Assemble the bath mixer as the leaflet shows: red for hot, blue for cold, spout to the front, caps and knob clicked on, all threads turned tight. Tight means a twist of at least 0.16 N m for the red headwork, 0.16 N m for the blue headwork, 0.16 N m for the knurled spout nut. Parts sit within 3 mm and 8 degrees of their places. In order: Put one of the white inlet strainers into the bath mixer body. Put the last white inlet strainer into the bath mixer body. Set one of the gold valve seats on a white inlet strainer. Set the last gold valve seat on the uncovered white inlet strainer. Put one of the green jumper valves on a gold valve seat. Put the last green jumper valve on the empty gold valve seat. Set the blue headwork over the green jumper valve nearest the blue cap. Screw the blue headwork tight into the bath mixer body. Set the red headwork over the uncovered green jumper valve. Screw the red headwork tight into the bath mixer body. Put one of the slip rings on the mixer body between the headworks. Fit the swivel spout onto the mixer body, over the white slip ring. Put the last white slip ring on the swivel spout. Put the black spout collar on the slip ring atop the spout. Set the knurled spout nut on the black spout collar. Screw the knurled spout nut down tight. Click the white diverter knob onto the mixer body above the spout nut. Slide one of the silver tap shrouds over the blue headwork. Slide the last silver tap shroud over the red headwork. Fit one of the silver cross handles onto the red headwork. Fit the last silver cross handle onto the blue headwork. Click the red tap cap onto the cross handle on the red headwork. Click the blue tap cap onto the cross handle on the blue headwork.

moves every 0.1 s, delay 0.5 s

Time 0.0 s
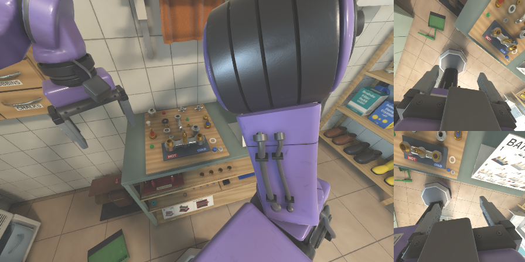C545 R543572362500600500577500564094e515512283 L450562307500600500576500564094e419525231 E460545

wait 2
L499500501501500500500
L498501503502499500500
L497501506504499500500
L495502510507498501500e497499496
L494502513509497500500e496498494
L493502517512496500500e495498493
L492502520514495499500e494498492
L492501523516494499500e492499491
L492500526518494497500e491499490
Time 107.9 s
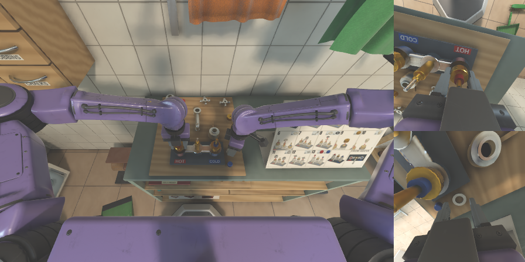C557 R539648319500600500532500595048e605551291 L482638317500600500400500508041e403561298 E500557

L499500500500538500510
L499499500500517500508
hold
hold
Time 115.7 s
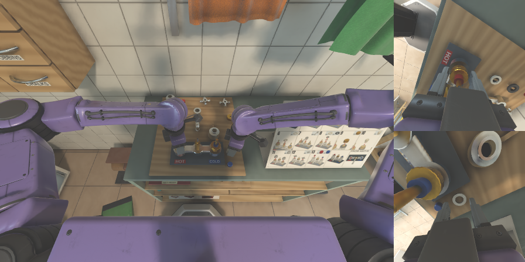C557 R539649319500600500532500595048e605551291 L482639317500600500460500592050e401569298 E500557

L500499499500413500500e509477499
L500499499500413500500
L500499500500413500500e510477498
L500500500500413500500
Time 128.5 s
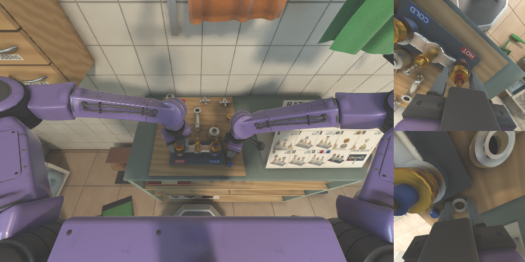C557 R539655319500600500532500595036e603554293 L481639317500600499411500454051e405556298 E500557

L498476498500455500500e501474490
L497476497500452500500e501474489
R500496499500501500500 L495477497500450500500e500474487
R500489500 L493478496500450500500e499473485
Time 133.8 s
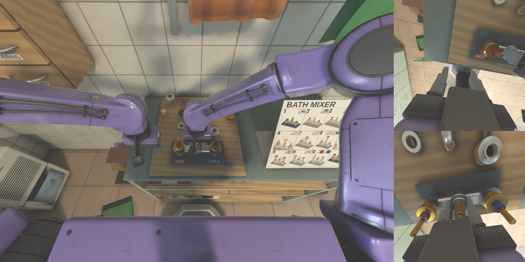C557 R500641317500600499600500502036e561531296 L461621302500600499600500502051e399521266 E500557

hold
hold
hold
R500496501
R500489504501500500500
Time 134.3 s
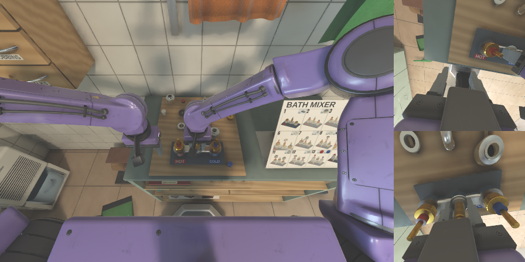C557 R500642317500600500600500502036e561532297 L461621302500600499600500502051e399521267 E500557

R500485517502501500503
R500487537e505506504
R500493557503501500500e502517512
R500500571503501500500e499527517
R501504579504501500500e494532519
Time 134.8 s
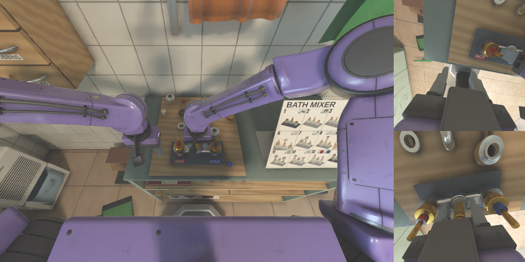C557 R500642317500600499600500502047e561532296 L461621302500600499600500502051e399521267 E500557

R501506581505501500500e490537519
R501507582505501500500
R501507582505501500500
R501507580505501500500
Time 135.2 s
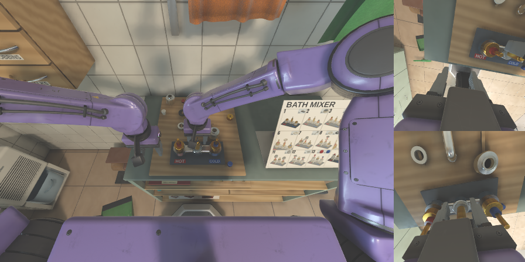C557 R500638325500600501600500501050e562533297 L461621302500600500600500502051e399521267 E500557

R500509575505500500500
R500511560
R500514540
R500513521
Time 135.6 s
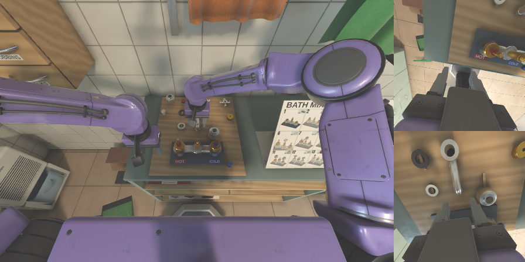C557 R500639348500600505600500500050e559543303 L461621302500600500600500502051e399521267 E500557

R500509509502500500500
hold
hold
hold
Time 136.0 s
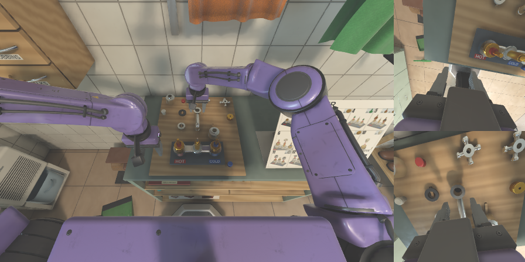C557 R500641371500600508600500500050e551557307 L461621302500600500600500502051e399520266 E500557

hold
hold
hold
R500506499
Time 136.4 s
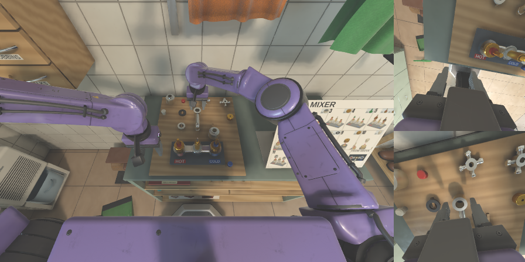C557 R500645376500600510600500500050e548563307 L461621302500600500600500502051e399521267 E500557

R500513499
R500521499
R500525500e498517501
R500523500e499517501
R500518499
hold
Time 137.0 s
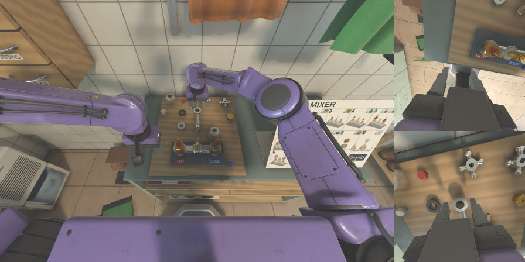C557 R500645377500599511600500500050e548563307 L461621302500600499600500502051e399521267 E500557

R500505500
hold
hold
hold
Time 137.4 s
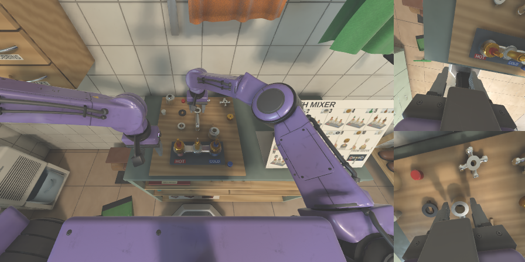C557 R500651376500599510600500500050e547567308 L461621302500600499600500502051e399521267 E500557

R500500500500500500476
hold
hold
hold
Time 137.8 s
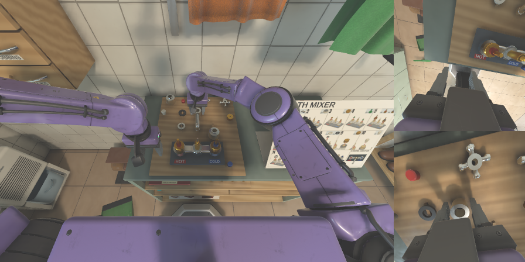C557 R500654376500599510600500500050e547570308 L461621302500600499600500502051e399521267 E500557

hold
hold
R500492500
R500481499
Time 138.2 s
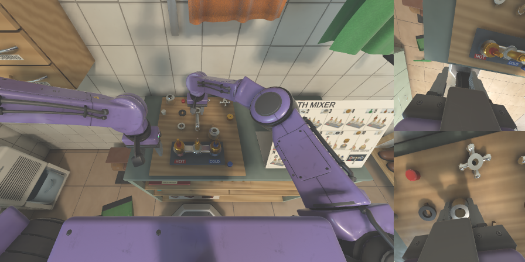C557 R500654376500599510600500500040e547570308 L461621302500600499600500502051e399521267 E500557

R500462498
R500446494
R500432488
R501427480e521447490
R500429468499499500500
R501436456
R500449442
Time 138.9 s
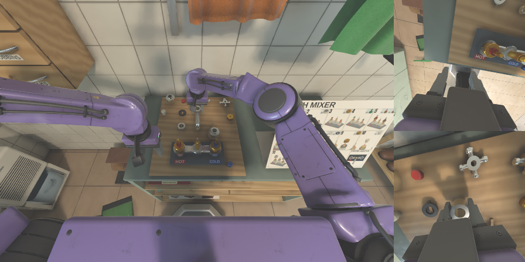C557 R500649376500599511600500500040e548567307 L461621302500600499600500502051e399521266 E500557

R500461431e528445473
R500472424e526450471
R501479420e524455469
R501483419e520459468
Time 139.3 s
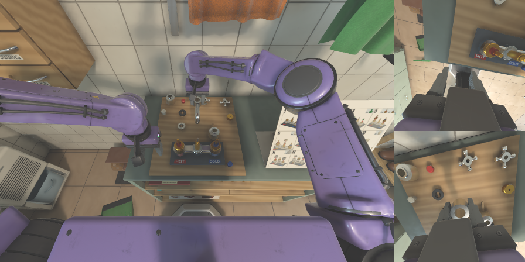C557 R500628370500599511600500500040e553551305 L461621302500600499600500502051e399521267 E500557

R501486419e517464467
R501494425499499500500e512470471
R501503433e507478477
R501511452e502488487
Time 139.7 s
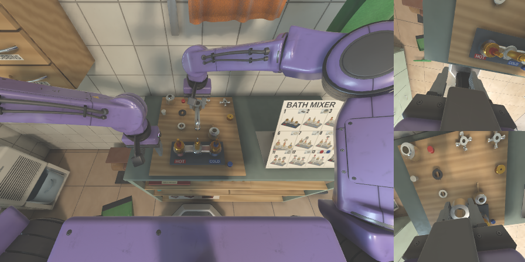C557 R500616351500599512600500501040e562534298 L461621302500600499600500502051e399521267 E500557

R500515471
R500512486
hold
R500503498
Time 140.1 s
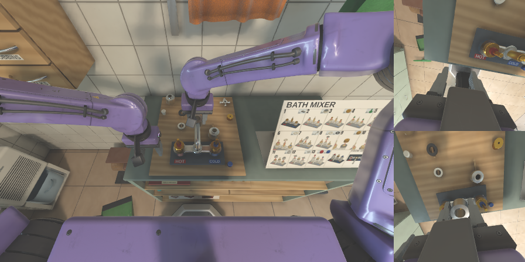C557 R500613328499599512600500501040e567522288 L461621302500600499600500502051e399521267 E500557

hold
hold
hold
hold
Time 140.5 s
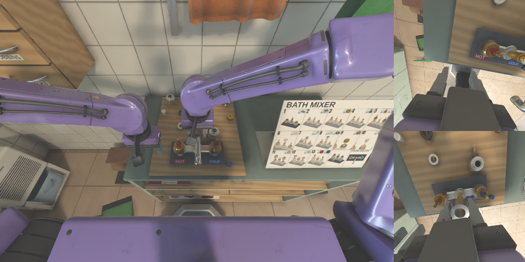C557 R500617319500599511600500501040e568519285 L461621302500600499600500502051e399521267 E500557

R500499500499500500500
hold
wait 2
R500511499
R500523499
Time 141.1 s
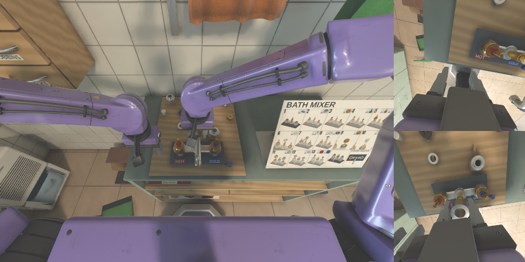C557 R500617319499599511600500501040e567519285 L461621302500600499600500502051e399521267 E500557

R501532498
R501532499
R500525499e491509509
R500517499e494507507
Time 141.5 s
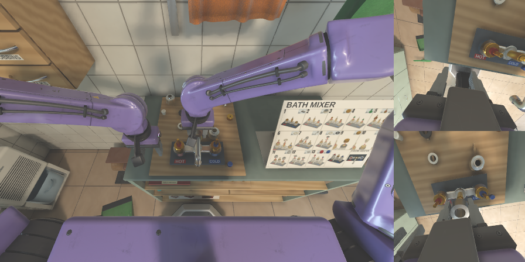C557 R500617319500599511600500501040e567520285 L461621302500600499600500502051e399521267 E500557

Re498505505
hold
hold
hold
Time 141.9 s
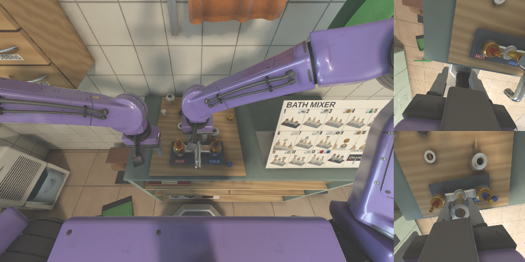C557 R500625319500599511600500501040e564521288 L461621302500600499600500502051e399521267 E500557

hold
R500506499
R500514500499501500500
R500521499
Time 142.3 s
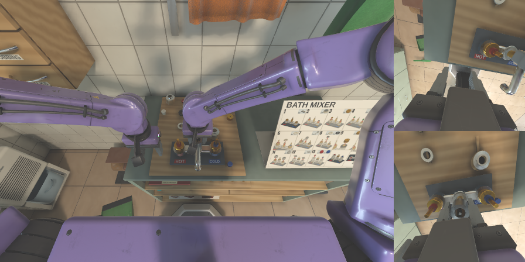C557 R500629319500599511600500501040e563523289 L461621302500600499600500502051e399521267 E500557

R500524500
R500522499500501500500e490510508
R500519499500501500500
hold
hold
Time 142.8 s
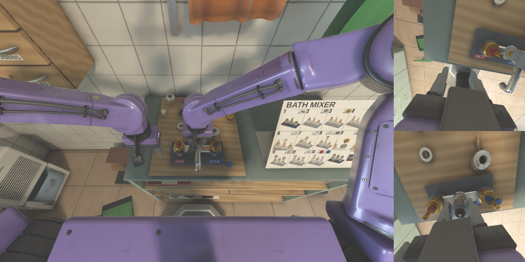C557 R500631319500599511600500501040e562523290 L461621302500600499600500502051e399521267 E500557

R500502499
hold
hold
hold
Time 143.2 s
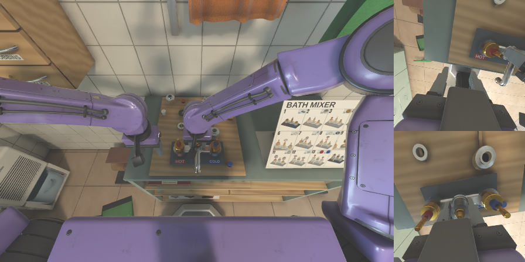C557 R500637319500599511600500500040e559526292 L461621302500600499600500502051e399521267 E500557

R500500499500500500510
R500500499500500500509
hold
hold
R500499500 L499500500
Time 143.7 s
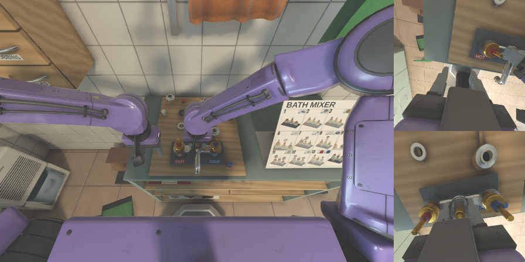C557 R500639319500599511600500500040e558527293 L461621302500600499600500502051e399521267 E500557

R500493501 L492500500
R500485501 L485500500
R497472506499500500500 L479500499
R493464513 L478499499
R484473528497500500500e503509507 L483500499
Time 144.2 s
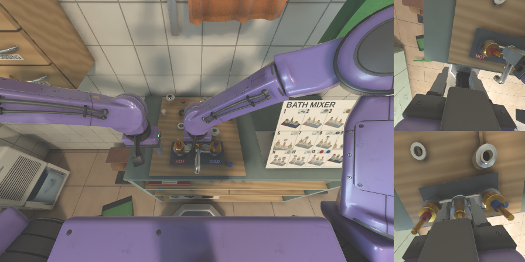C557 R500639318500599511600500500049e558527293 L461621302500600499600500502051e399521267 E500557

R476490542496499500500e490525519
R470510552495499500500e478541529
R467523558495499500500e470550531 L499500501500500501500
R467529559495500500500e465557529
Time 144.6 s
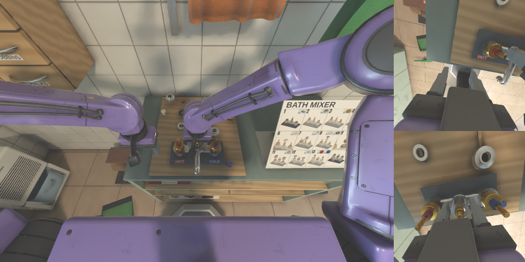C557 R500637319500599511600500500049e559526291 L458621302500600499600500502051e397521264 E500557

R467531557496500500500e462561524
R470530552497500500500
R474529545498499500500
R482526532
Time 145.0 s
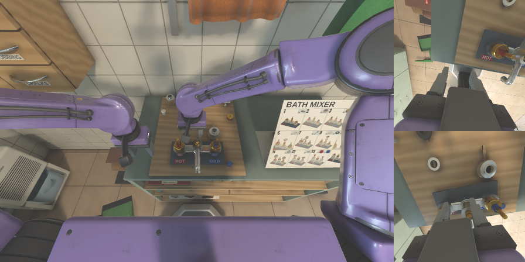C557 R495630329500600507600500500049e558530295 L453621302501600500600499502051e393523262 E500557

R490522518 L500500500
R496514508500500501500
R499508503
hold
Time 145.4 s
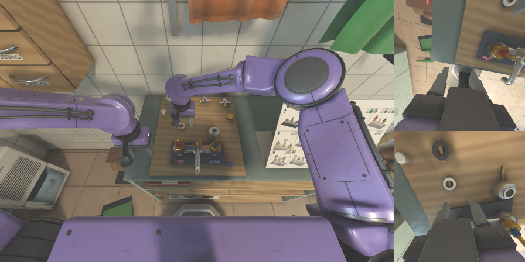C557 R485638346501600501600499500049e548547303 L453621302500600500600500502051e394522262 E500557

hold
hold
hold
hold
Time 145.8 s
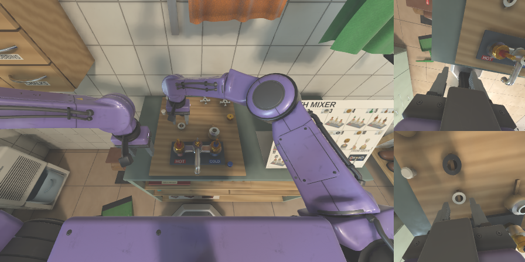C557 R480645353501600500600499501049e541559304 L453621302500600500600500502051e394522261 E500557

R500508499
R500517499
R500522499
R500520500
R500514500
R500507500501500500500
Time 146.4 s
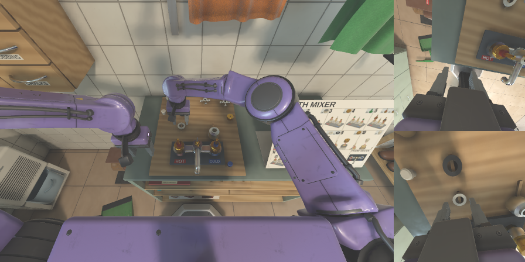C557 R480646354500600500600500501049e540559305 L453621302500600500600500502051e394522262 E500557

hold
hold
hold
R500500500500500500475
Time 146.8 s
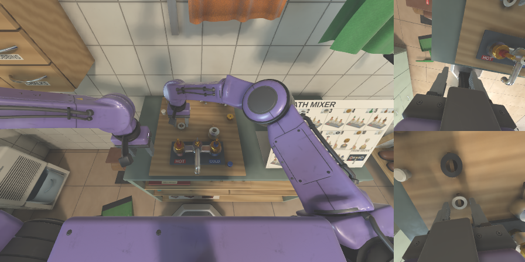C557 R480651353500600500600500501049e539562305 L453621302500600500600500502051e394522262 E500557

hold
hold
hold
hold
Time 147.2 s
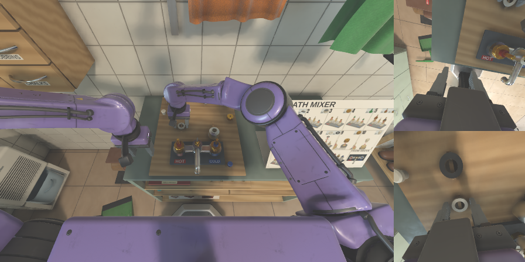C557 R480653354500600500600500501049e539563305 L453621302500600500600500502051e394522262 E500557

hold
R500492500
R501483498
R505467491e514474500
R510454481
R517446469
R523444459
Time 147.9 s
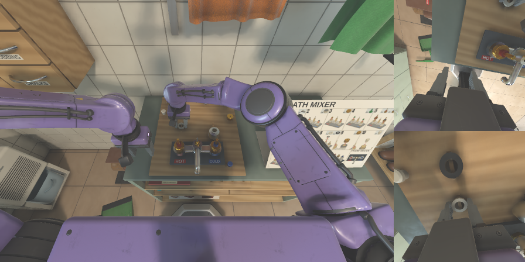C557 R480653354500600500600500501037e539563305 L453621302500600500600500502051e394522262 E500557

R528446450
R530448446e542442477
R531450443e543447473
R531453443
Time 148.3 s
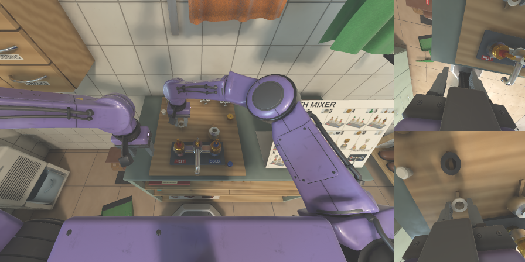C557 R481646352500600501600500501037e542557305 L453621302500600500600500502051e394522261 E500557

R530461445
R528473449
R521488462
R513501476
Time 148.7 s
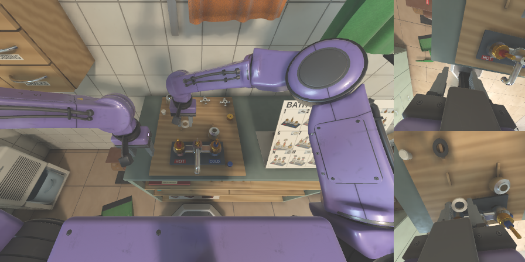C557 R488630339500600501600500501037e553538300 L453621302500600499600500502051e394522262 E500557

R506507489
R502506496
hold
hold
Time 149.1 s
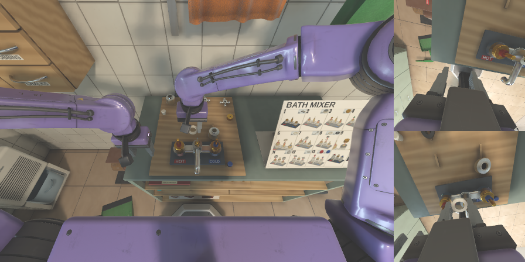C557 R497618323499600501600501501037e565525291 L453621302500600500600500502051e394522262 E500557

hold
hold
hold
hold
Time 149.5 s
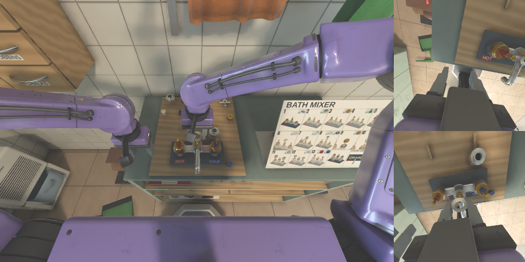C557 R500618317500600500600500501037e568523288 L453621302500600500600500502051e394522262 E500557

R500500500
hold
hold
R500512500e499507506
R500523500e496511510
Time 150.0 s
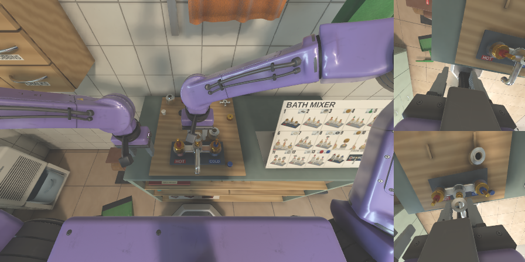C557 R500618317500600500600500501037e568523288 L453621302500600500600500502051e394522262 E500557

R500532500
R500532500
R500526500
R500518499
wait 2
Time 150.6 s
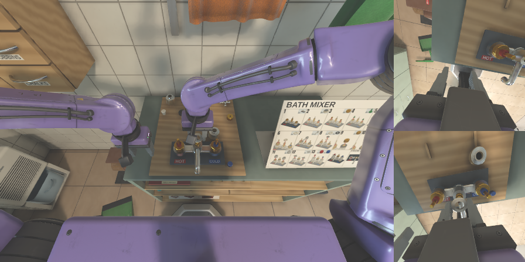C557 R500622317500600500600500501037e568524290 L453621302500600500600500502051e394522262 E500557

hold
hold
hold
R500503500
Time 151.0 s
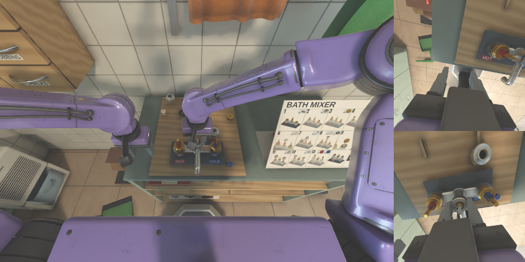C557 R500629317500600500600500501037e565527293 L453621302500600500600500502051e394522262 E500557

R500506500500500500510
R500507500
hold
hold
R500499500 L501500501
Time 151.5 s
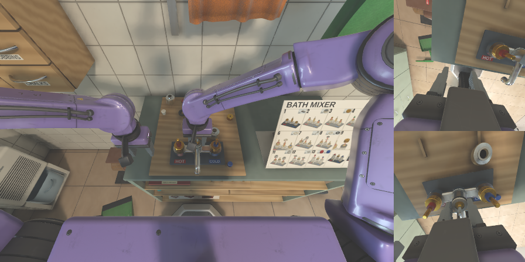C557 R500630317500600500600500501037e565527293 L453621302500600500600500502051e394522262 E500557

R500493500 L504503510
R501483500500500500497 L508506521e510503521
R502468502e513490491 L514511537e519505535
R506455507e519487487 L519515550e526509545
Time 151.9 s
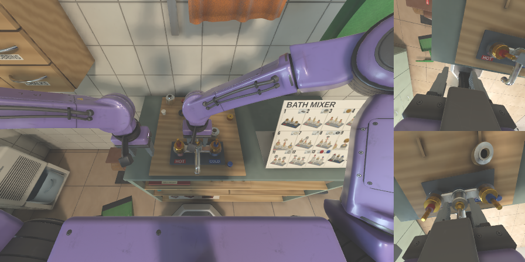C557 R500632317500600500600500501047e564528293 L453621302500600500600500502051e394522262 E500557

R515452518e526490488 L523518560e532513550
R526458530 L526520565e535517551
R535480540 L527521568e536522550
R541502547 L527521569e537526547
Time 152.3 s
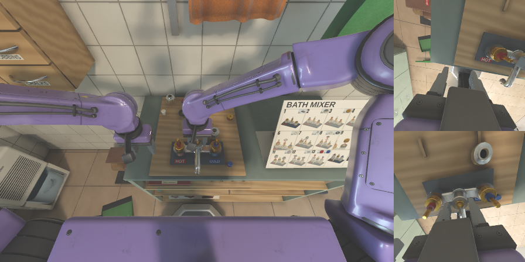C557 R500630317500600500600500501044e565527293 L454622305500600500600500503051e395522264 E500557

R543521550 L527522569e537530544
R543531551 L527522569e538533541
R544536551 L526521569e539537539
R544537550 L526521569e540541536
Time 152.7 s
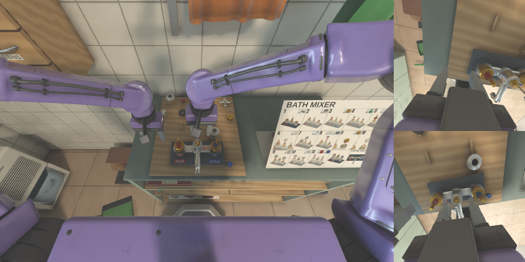C557 R505616323500600501600500501044e571524290 L460627322499600499600501502051e404526278 E500557

R544538550 L527521568
R544538550 L526521567
R543538550 L525521562
R542538549 L521521555
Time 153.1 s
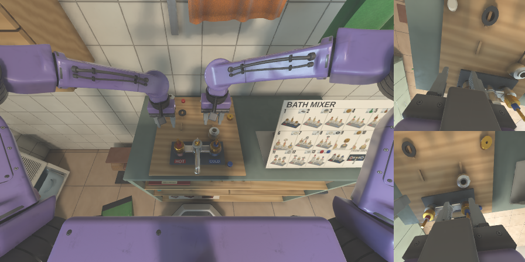C557 R517621337500600500600500501044e578529292 L468633342499600499600501502051e415534292 E500557

R539536545 L515520538
R533534539e501538514 L509518522
R523529527e500530510
R513523515 L501507503
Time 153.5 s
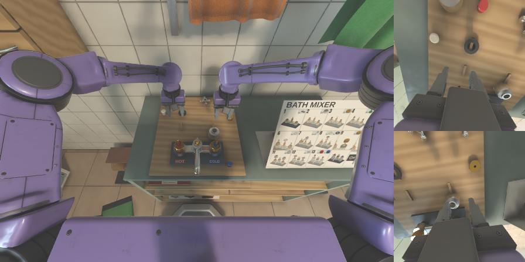C557 R529632352500600500600500501044e582539298 L475639363499600499600501502051e427547302 E500557

hold
R501507502
L499500500
hold
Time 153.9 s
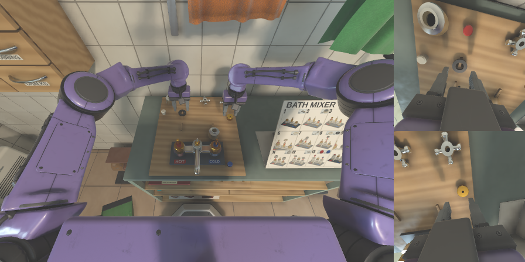C557 R541643365500600499600500501044e583550302 L480645374500600499600500502051e439560307 E500557

hold
hold
hold
L500508500
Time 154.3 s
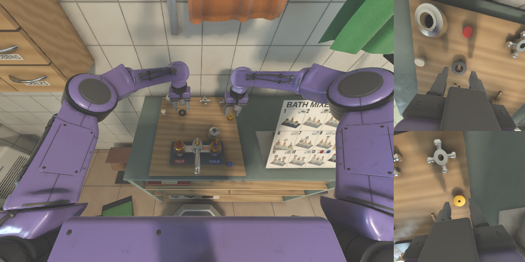C557 R543647368500600500600500501044e583555304 L480646375500600500600500502051e440561308 E500557

L499517500
L499522500
L499521500
L500514500
R500500500
hold
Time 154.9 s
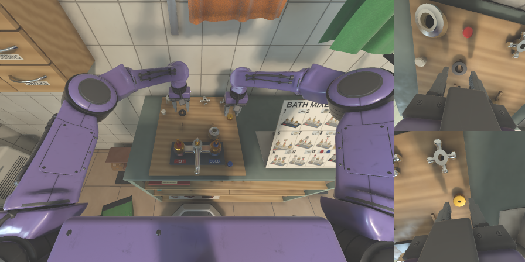C557 R543648368500600500600500501044e583555304 L480647375500600500600500502051e440561308 E500557

hold
hold
L500500500500500500477
hold
